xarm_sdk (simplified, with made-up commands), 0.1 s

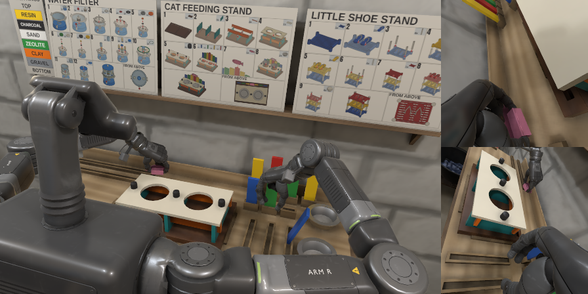R 456 -307 951, 0 0 -100, 47 88 0, 32, tips 15 23 124, 24 70 126, 7 70 126, -10 40 66, -21 39 60. L 675 152 838, 31 12 -94, -25 97 4, 27, tips 15 -17 124, 15 -74 125, 6 -43 66, -10 -40 58, -21 -40 53. Base. Camera -284 -342 1510, 86 22 -47, 26 -96 3
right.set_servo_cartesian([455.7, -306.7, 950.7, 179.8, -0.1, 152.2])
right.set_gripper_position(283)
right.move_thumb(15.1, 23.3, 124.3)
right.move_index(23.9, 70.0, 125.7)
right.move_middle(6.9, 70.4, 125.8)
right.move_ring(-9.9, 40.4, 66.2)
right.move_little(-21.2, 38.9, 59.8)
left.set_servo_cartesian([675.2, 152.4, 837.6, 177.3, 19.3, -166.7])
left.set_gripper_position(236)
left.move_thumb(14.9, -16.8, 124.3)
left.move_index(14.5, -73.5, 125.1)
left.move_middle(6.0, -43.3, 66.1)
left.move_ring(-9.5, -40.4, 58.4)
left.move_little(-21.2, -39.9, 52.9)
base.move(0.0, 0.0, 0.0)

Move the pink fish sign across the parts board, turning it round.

right.set_servo_cartesian([456.0, -307.1, 950.5, 179.8, -0.2, 152.2])
right.move_thumb(15.3, 23.0, 124.2)
right.move_index(23.8, 69.4, 125.7)
right.move_middle(6.9, 70.5, 125.7)
right.move_ring(-9.9, 40.6, 65.7)
right.move_little(-21.7, 39.6, 59.4)
left.set_servo_cartesian([662.7, 164.5, 837.5, 177.3, 19.3, -157.2])
left.set_gripper_position(106)
left.move_thumb(16.0, -31.7, 122.2)
left.move_index(16.3, -58.8, 122.2)
left.move_middle(6.0, -43.3, 64.5)
left.move_ring(-9.6, -41.3, 56.7)
left.move_little(-21.0, -40.7, 52.0)
base.move(0.1, 0.1, 0.0)
